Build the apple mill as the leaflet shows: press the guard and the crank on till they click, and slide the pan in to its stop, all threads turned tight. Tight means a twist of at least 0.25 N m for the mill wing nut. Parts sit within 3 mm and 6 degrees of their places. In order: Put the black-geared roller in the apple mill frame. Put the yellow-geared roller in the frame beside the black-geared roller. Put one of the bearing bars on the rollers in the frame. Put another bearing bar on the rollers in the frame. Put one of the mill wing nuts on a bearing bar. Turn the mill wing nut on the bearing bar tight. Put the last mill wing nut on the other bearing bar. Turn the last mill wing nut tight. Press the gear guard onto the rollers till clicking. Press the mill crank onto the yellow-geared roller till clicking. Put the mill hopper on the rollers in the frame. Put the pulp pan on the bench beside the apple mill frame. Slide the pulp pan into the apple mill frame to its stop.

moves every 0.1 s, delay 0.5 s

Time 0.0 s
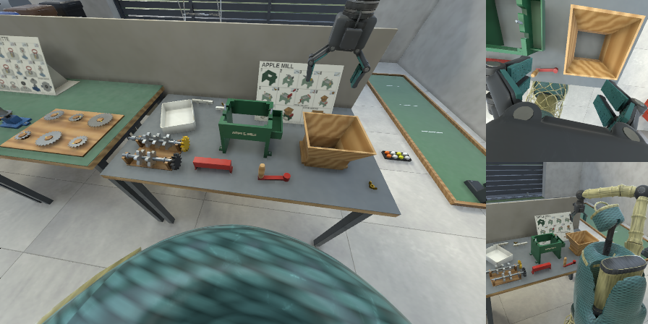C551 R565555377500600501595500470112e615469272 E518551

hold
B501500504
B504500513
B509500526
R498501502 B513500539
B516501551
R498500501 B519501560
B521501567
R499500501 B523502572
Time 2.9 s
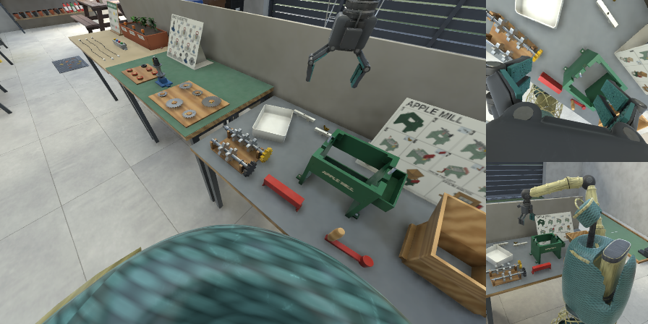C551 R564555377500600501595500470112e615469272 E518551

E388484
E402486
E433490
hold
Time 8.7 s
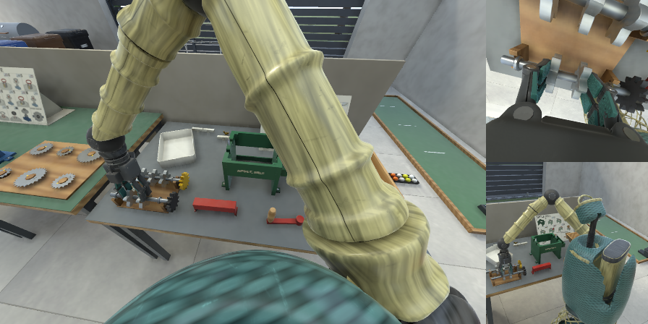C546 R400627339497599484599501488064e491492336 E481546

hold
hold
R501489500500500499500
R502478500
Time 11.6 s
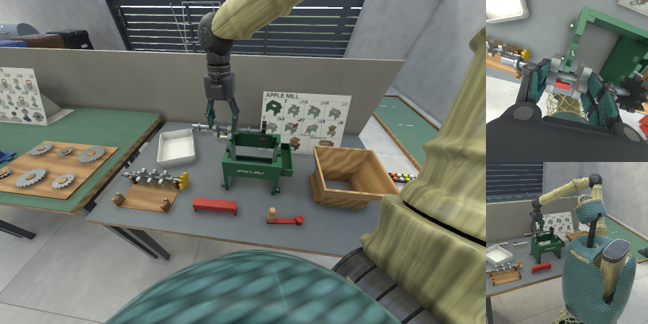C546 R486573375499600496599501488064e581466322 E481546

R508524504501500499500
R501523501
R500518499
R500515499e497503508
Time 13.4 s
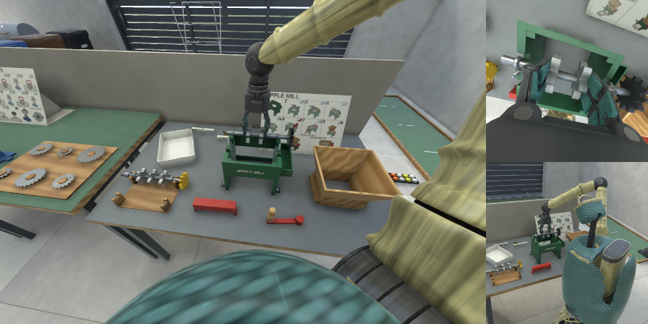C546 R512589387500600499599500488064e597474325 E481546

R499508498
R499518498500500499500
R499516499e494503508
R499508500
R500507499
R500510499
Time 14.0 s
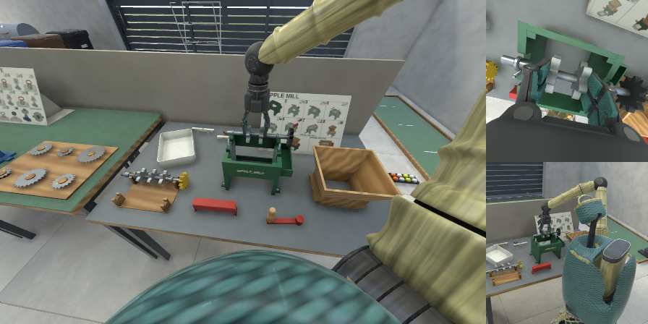C546 R511590387499600500599501488064e597474325 E481546

R500512500
R500511499
R500506499
hold
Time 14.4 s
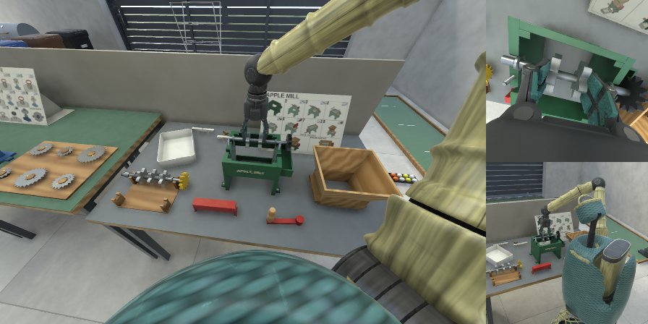C546 R511597386500600499599500488064e595475328 E481546

hold
hold
R500499500500500500518
hold
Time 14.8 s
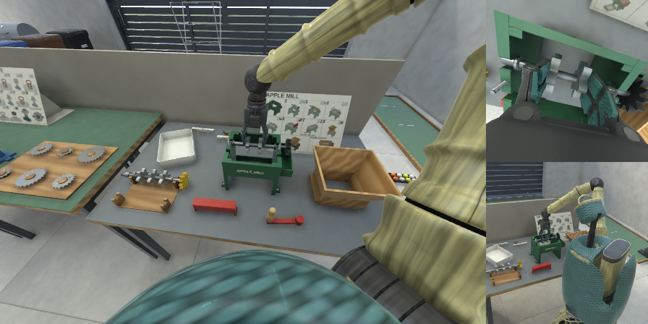C546 R511603386500600499599500488064e593476331 E481546

hold
hold
R500496499e502500498
R500486499e505498494
R498474499e507495489
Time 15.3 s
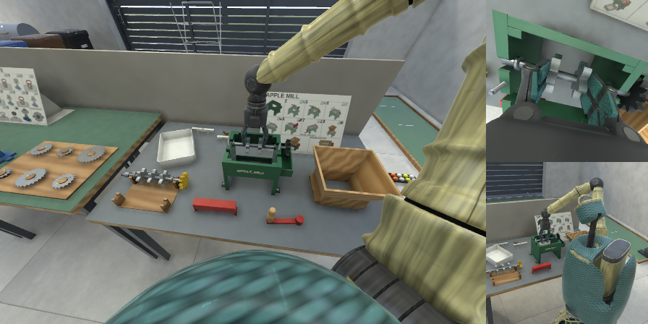C546 R511603387500600500599500488070e593476331 E481546

R496464499501500500500e506492484
R486461497501500499503e498489484
R472463494502500499503e485486489
R459476491e471486495
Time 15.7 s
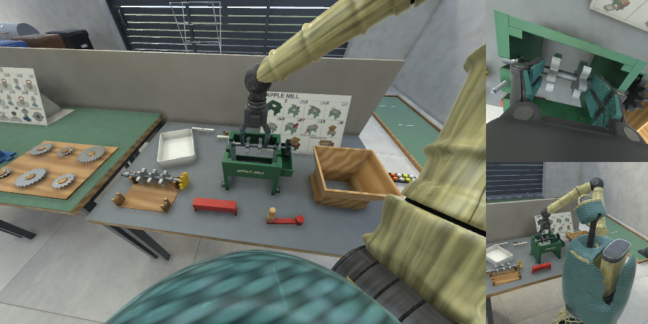C546 R512601386500600499599500488082e593476331 E481546

R451493489502500500500e460488503
R448506488502500500500e454491507
R448511488502500500500e452493509
R448512487e450496508
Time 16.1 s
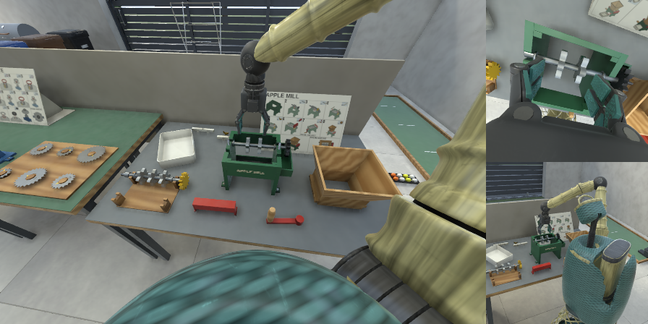C546 R507586386500600501599500488085e594472325 E481546

R447512487502500500500e450497506
R448512488e450499505
R447513488502500501500e450500504
R448513488502500501500e451502503
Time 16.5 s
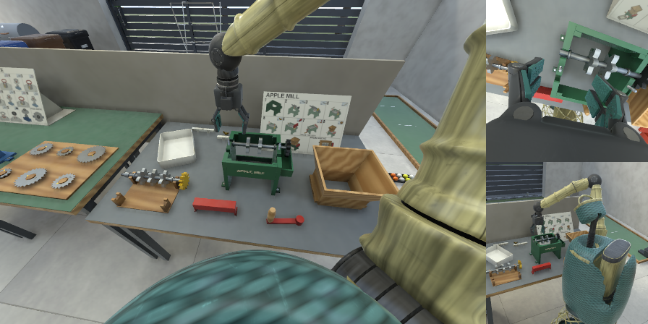C546 R486584380501600504599499488085e578467324 E481546

R448513488502500501500e450504501
R448512487502500501500e450506499
R447512488502500501500e451508498
R447512488503500500500e451510498
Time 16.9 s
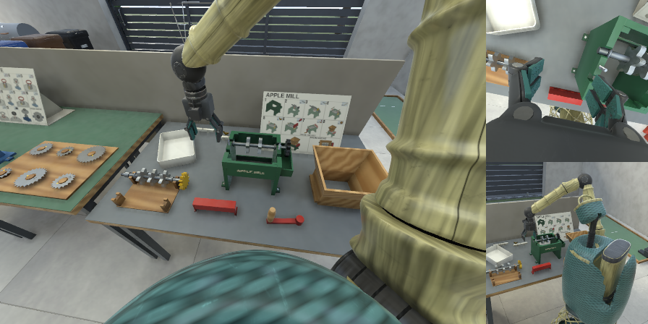C546 R464589375502600506599499488085e556465327 E481546

R448513488
R451515489502500501500
R456519490502500501500
R465523492502500501500
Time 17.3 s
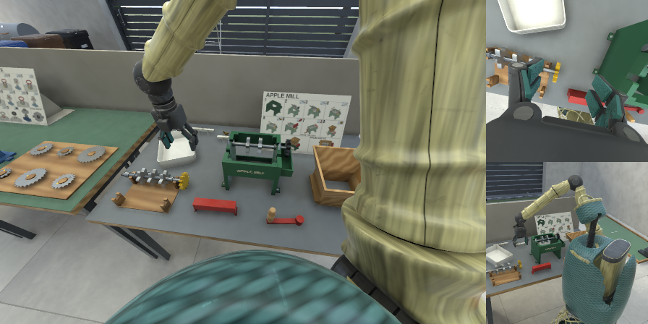C546 R441594369502600509599499487085e533467327 E481546

R475527494e470515501
R484527497501500501500e477514503
R492524499e483511503
R496519499501500500500e488508502
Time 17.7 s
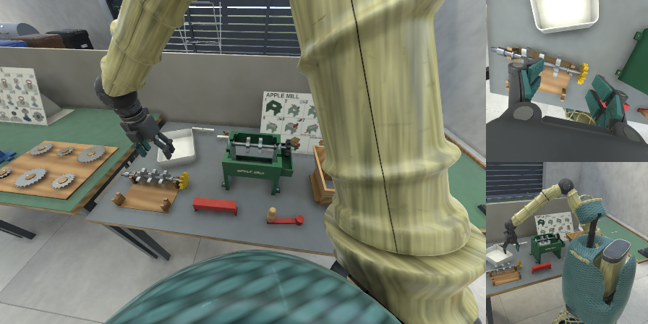C546 R419600364502599512599499487085e512472325 E481546

R499514499501500500500
R500509500
hold
hold
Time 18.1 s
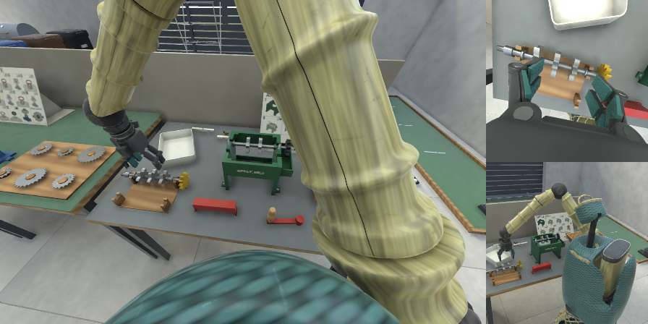C546 R409611361502599514599499487085e497478325 E481546

hold
hold
hold
R501500500
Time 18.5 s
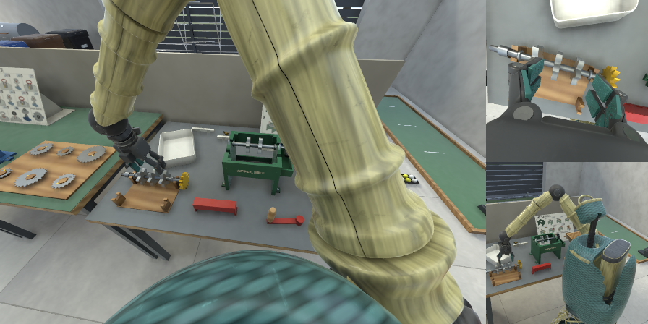C546 R408617361502599515599500487085e493481325 E481546

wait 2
R500500500
hold
R500502500
R500509500
R500518499
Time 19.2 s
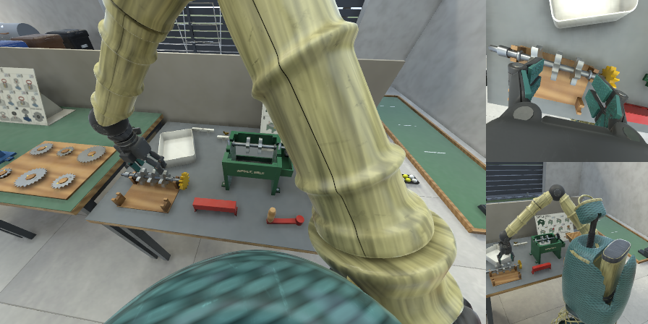C546 R409617362502599515599500487085e494481325 E481546

R500523500
R501524501
R501521502e492511507
R501517503
R500510502
hold
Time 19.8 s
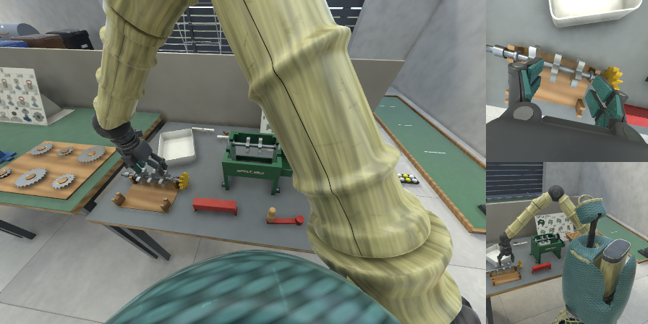C546 R409621362502599515599500487085e491482326 E481546

hold
R500499499500500500460
R500500500500500500460
R500500500500500500460
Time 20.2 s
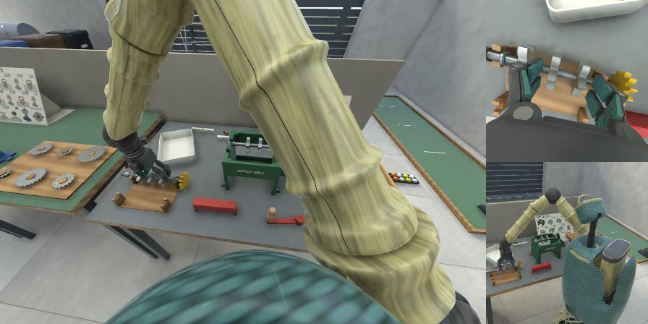C546 R409630363502599515599500487085e487487328 E481546

R500500500500500500460
R501499500500500500490
R501492500500500500490
R500483500500500500490
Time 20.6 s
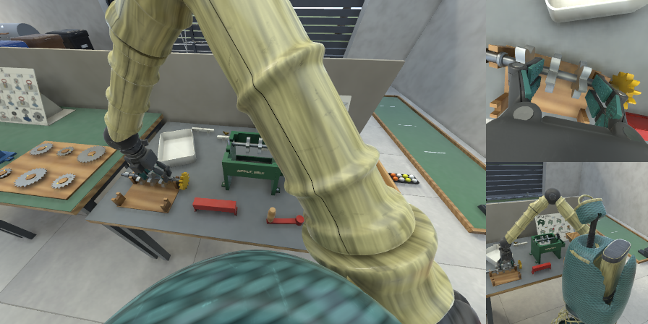C546 R409631363502599515599500487083e487487328 E481546

R499472499
R500465499
R500468500e516487497
R500477500
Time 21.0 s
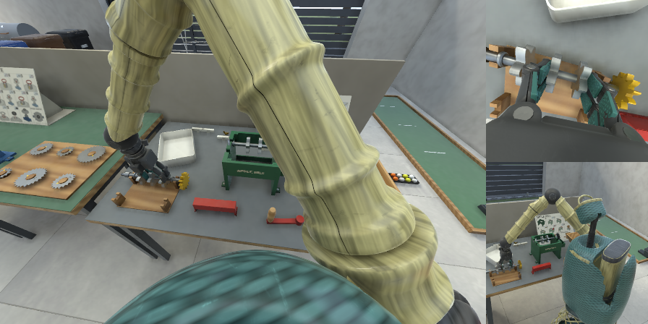C546 R409631363502599515599500487064e487487328 E481546

R500488500
hold
hold
hold
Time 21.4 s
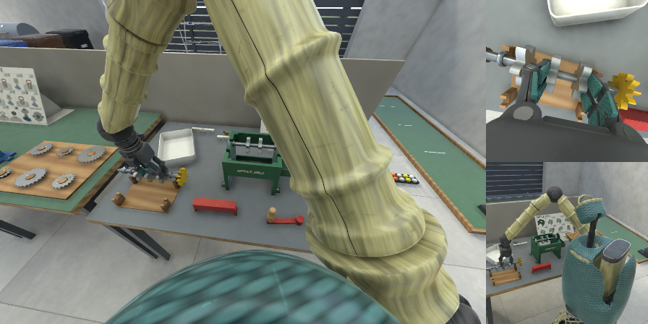C546 R409621362503599515599499487064e491483326 E481546

R500488500
R500477500
R501464500500500501500
R504456499e524485496
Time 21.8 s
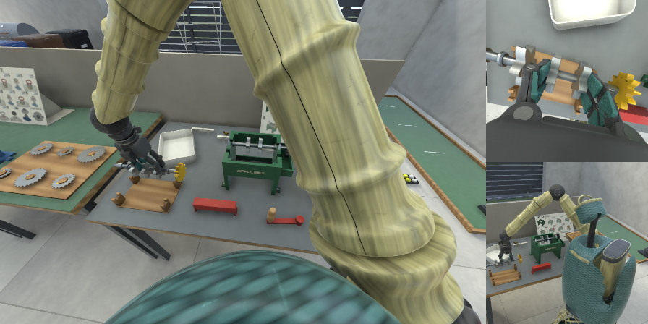C546 R409616362502599514599499487064e495481326 E481546

R511450500499500501500
R519449501
R529452502499501501500
R537459502498501500500e547482497
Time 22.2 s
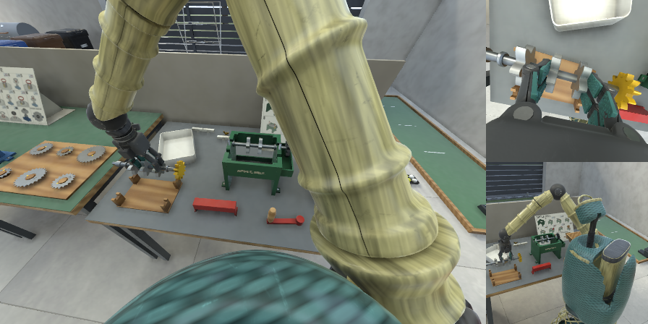C546 R409612363502599515599499487064e496479325 E481546

R545468502498500500500e550485500
R550477503498500500500e551487498
R554483502498500500500e552490497
R555488502498500500500e552492497
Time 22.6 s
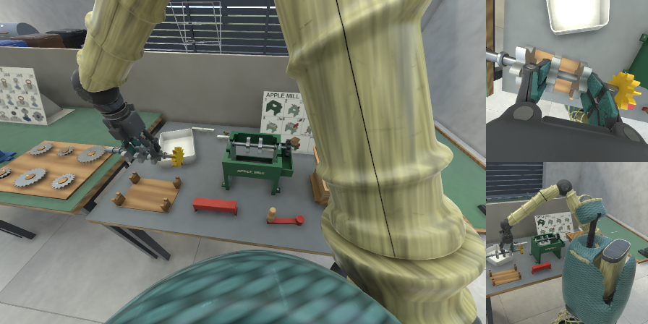C546 R414592363502599513599500488064e509471322 E481546

R555490503498500500500e552494497
R555491503498500500500e552496496
R555490502498500500500e553498494
R556490502498500500500e553500492
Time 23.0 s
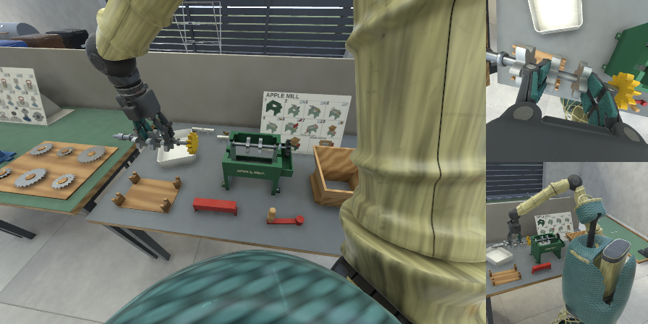C546 R432579364501599511599500487064e530464321 E481546

R555491502498500500500e553502491
R555491502498500500500e553505490
R555491502498500500500e553507489
R555491502498500500500e552509488
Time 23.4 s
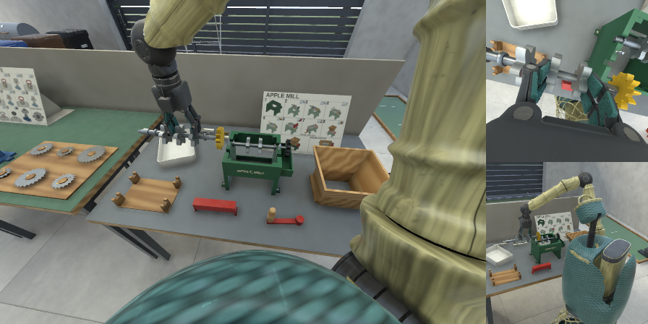C546 R456575366501600508599500487064e553461320 E481546

R554491502e551511487
R553493502498500500500e551515488
R548500502e554525499
R541509502498500500500e555537512
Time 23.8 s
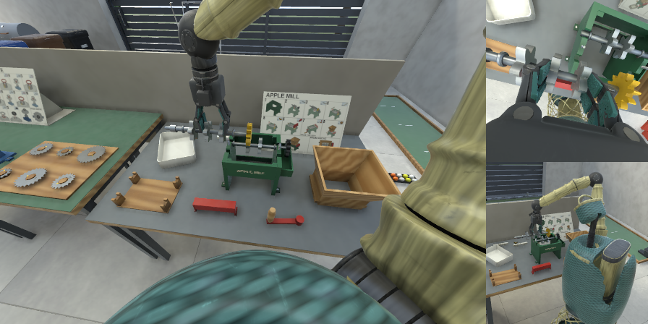C546 R480572367500600505599500488064e577462316 E481546

R526520502e542541524
R511526500e528538529
R501524499e517531527
R499519498e512526522
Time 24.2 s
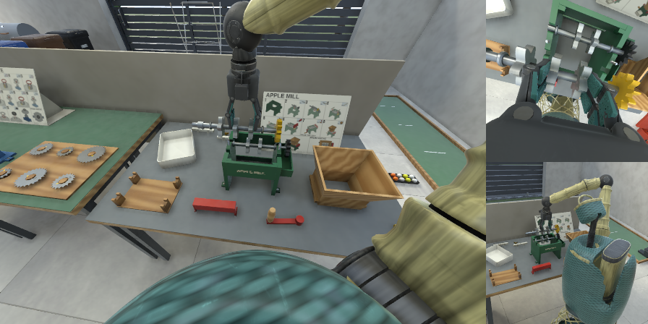C546 R503569369500600502599500488064e600467311 E481546

R500515498e506517515
R500513499e502509509
R499511499
R499507498
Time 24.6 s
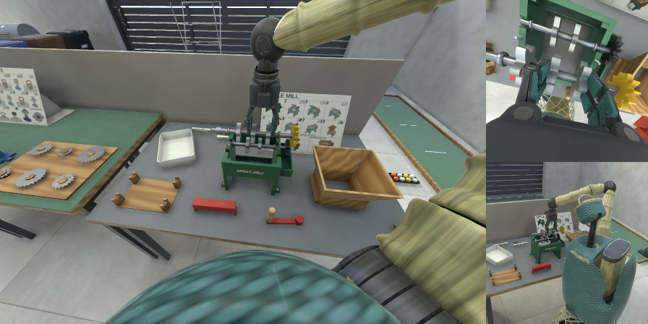C546 R515577369500600500599500488064e618483320 E481546

R500502499500500500500
hold
hold
R499497499
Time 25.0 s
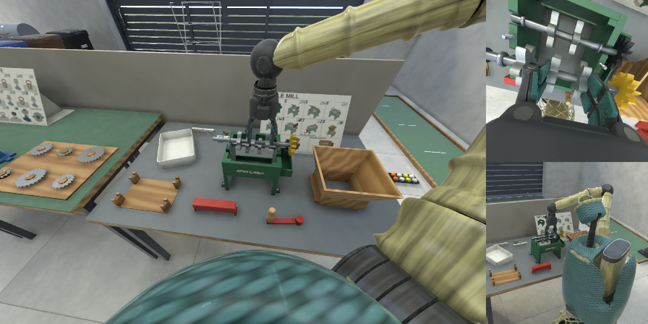C546 R515586369500600500599500488064e621491327 E481546

hold
hold
hold
hold
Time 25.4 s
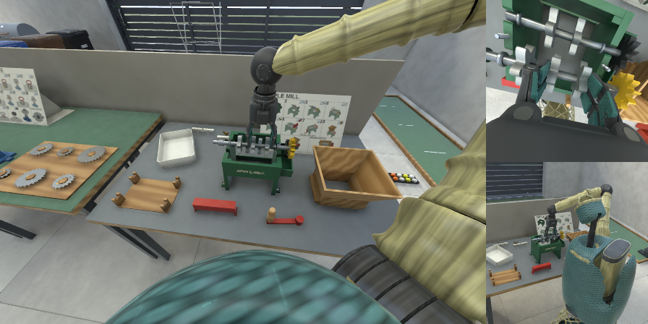C546 R516589369500600500599500488064e621491328 E481546

hold
R499497499
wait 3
R500508499
R500518498
R500517499499500500500e497506508
R500509500e499505506
R500507499e499503504
R500510498e498503504
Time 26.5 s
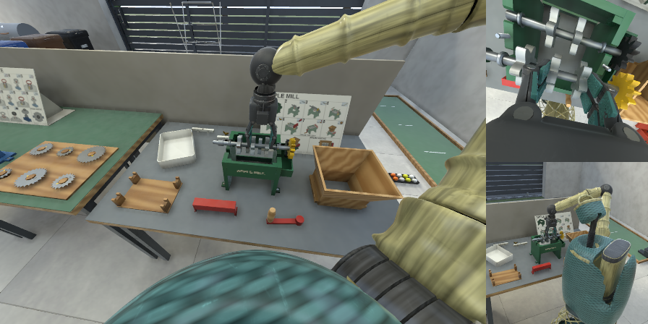C546 R516589369500600500599500488064e621491328 E481546

R499512499e498504505
R499511499500500501500e499504505
R500505499e500503502
R500500499e501502500
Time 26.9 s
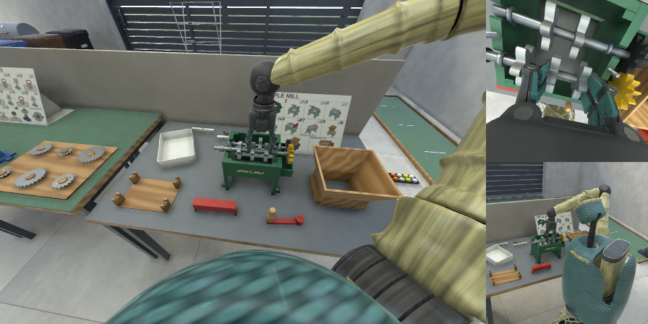C546 R516596369501600499599499488064e619492331 E481546

hold
hold
hold
R500500499500500500518
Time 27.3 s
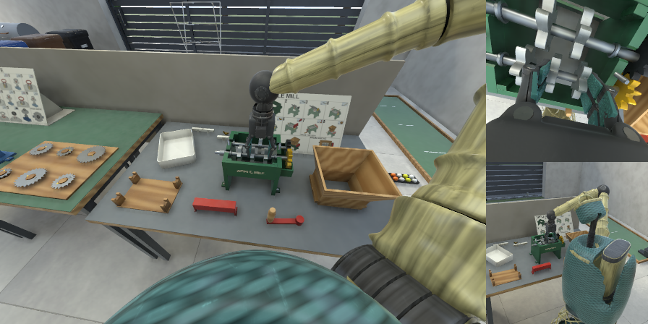C546 R516602369501600499599499488064e618493334 E481546

hold
hold
hold
R499495500
R499485500500499500500
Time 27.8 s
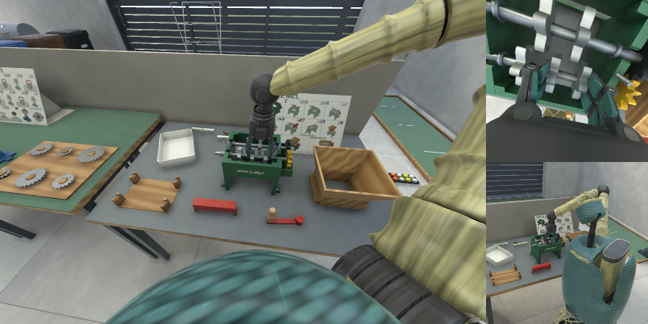C546 R516603369500600500599500488064e618494334 E481546

R499474501500497500500e505497491
R497463503500496500500e506496490
R491461511500492500460e498494495
R481464523500487500460e485494506
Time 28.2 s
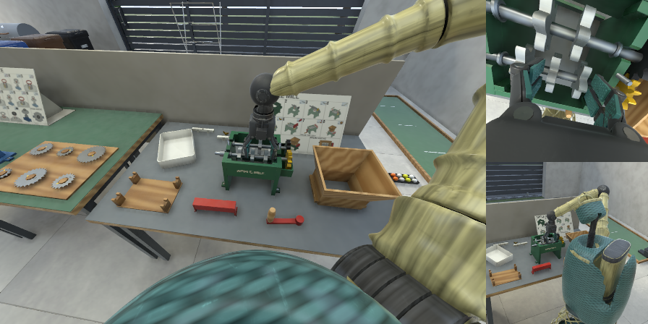C546 R516603369500600500599500488082e618494334 E481546

R473477533499484499460e474497519
R468494540499483499472e466502530
R466507543500483500500e463506534
R466512543501483501500e463510534
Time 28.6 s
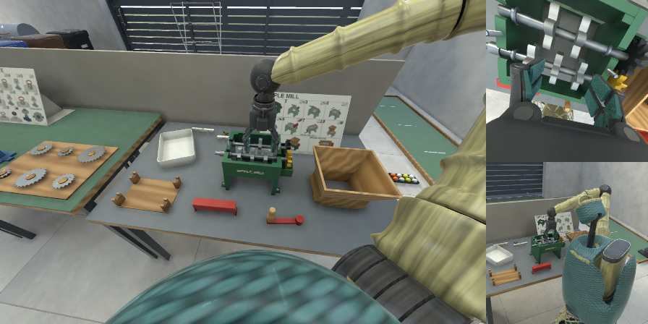C546 R515592370500600500600500491082e620492330 E481546

R466513542501483501500e463512533
R465514543501483501500e462515532
R466514543501483501500e462517530
R466514542501483501500e462518529
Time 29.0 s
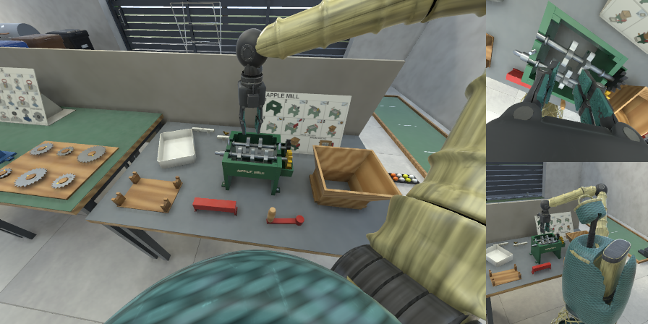C546 R505582383501600499599499514036e610491337 E481546

R466514542501483501500e462520528
R465514543501483501500e461522527
R466514543501483500500e460523525
R466514543501483500500e459525523
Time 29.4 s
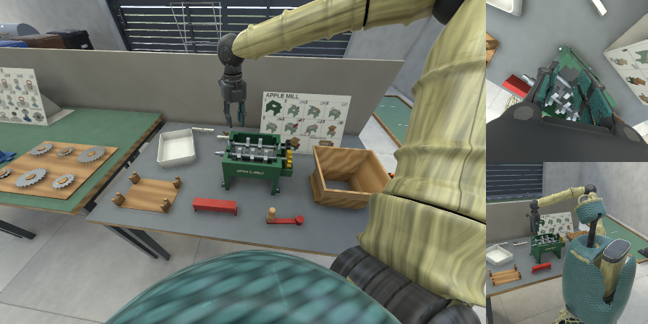C546 R490587401501600499592500538036e594496352 E481546

R465514542501483501500e458526521
R465514543501482501500e457528519
R465514543501482501500e455530518
R466515543501483500500e453532515
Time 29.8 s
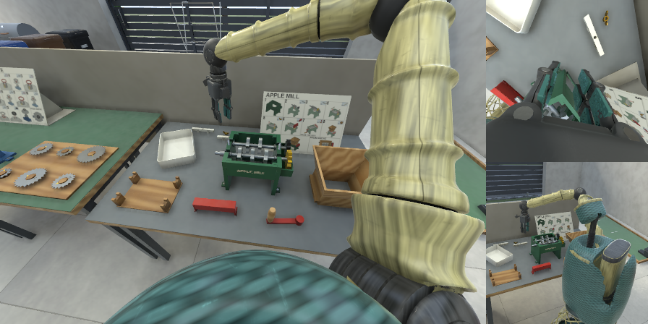C546 R475592420500600499580500560036e577505364 E481546

R467518542502483500500e451535513
R468525539502483501500
R472531534502484501500
R478536527501485500500
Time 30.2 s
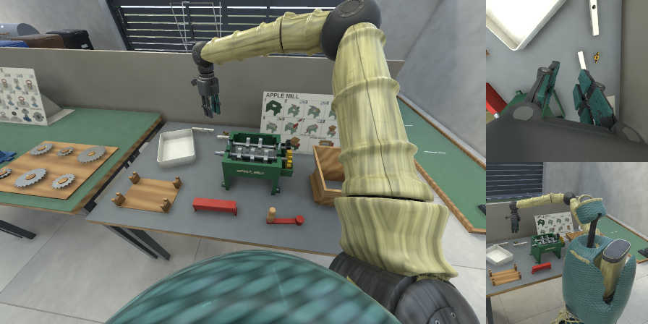C546 R460598438500600498561501579036e558516373 E481546

R484538519501488500500
R490537513502491500500
R494533508502493500500e491525504
R497527504501495500500e496519503
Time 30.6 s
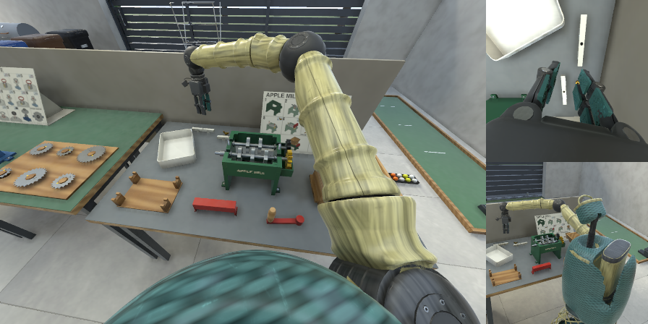C546 R446605456500600498539501592036e536531379 E481546

R498522501501496501500
R499515500
R500509500500499500500
hold
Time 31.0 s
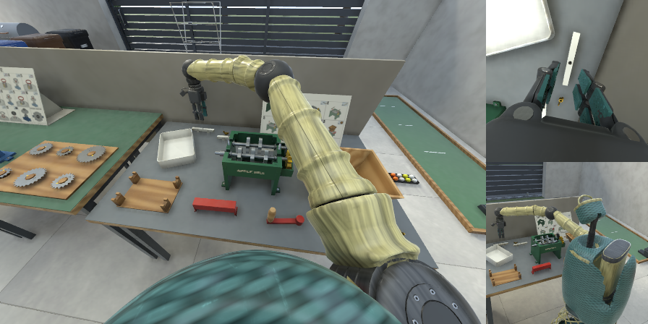C546 R439620465500600499522501598036e522546381 E481546

hold
hold
hold
hold
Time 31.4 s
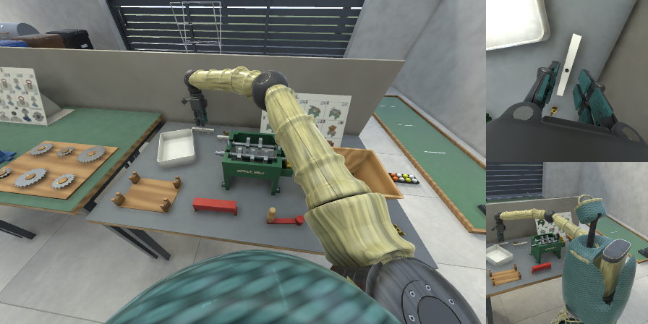C546 R438630466500600500516500599036e521552382 E481546

R499506499501500500500
R499513499
R499518499
R499518499
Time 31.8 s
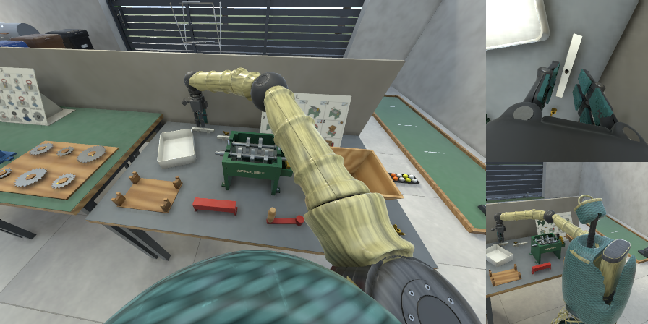C546 R438631466500600499515501599036e521553382 E481546

R499516499
R500512499
R500507500
hold
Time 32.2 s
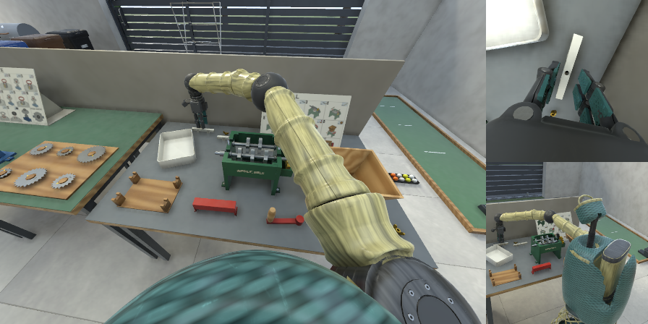C546 R438634466500600500515500599036e521554382 E481546

hold
R500499499500500500464
hold
hold
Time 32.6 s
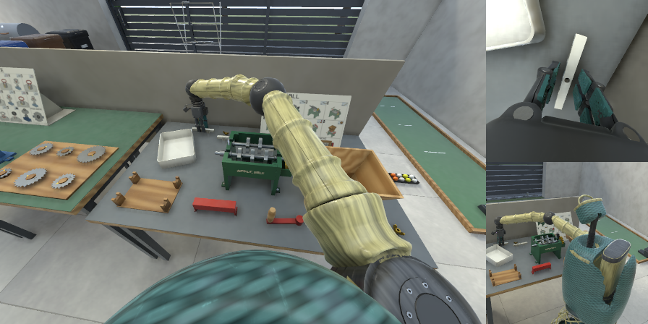C546 R437641466500600500515500599036e520557382 E481546

hold
hold
hold
R500498500
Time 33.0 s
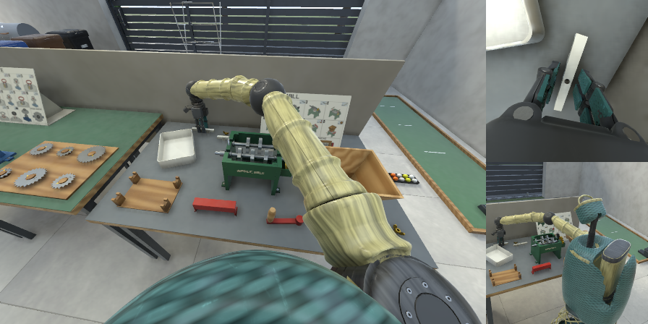C546 R438641466500600500515500599036e520558382 E481546

R500491500
R499483500e503494499
R500475500
R500472500
R500474500
R499480499
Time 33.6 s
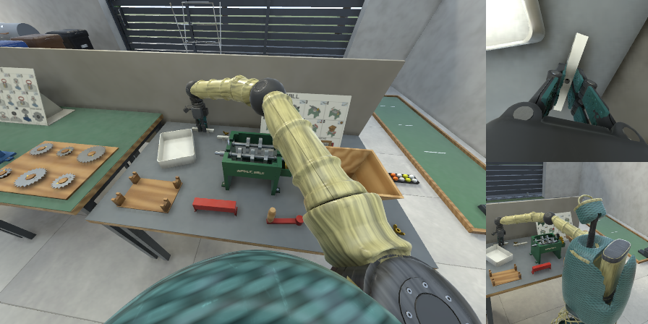C546 R438641466500600500515500599015e520557382 E481546

R499490499
R500497500
hold
hold
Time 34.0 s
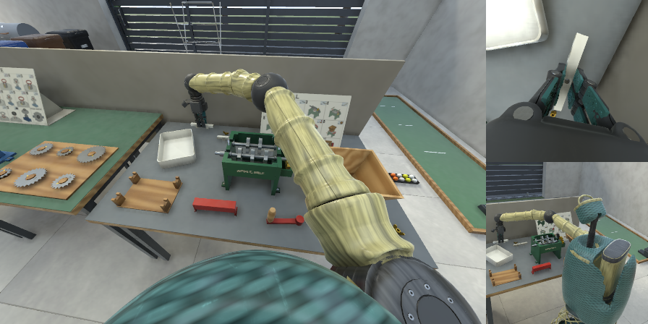C546 R438632466500600500515500599015e521553382 E481546

R500490499500502500500
R501479497500504500500
R505467491500508500500e512479499
R509463485500512500500e521471497
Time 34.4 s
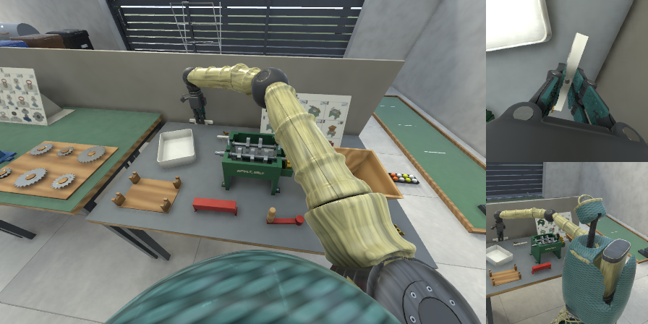C546 R437626466500600500515500599015e521550381 E481546

R514464476500516500500e531463495
R518469467500519500500e538461494
R521476462499519500500e541463492
R523481460499519500500e540465490
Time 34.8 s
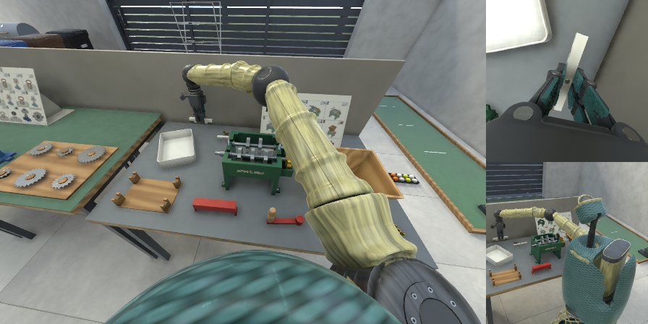C546 R438622465500600500518500598015e522547381 E481546

R523483459499520500500e538466488
R523482459498520500500e535468486
R523482459498519500500e533470484
R523482458499519499500e532471482
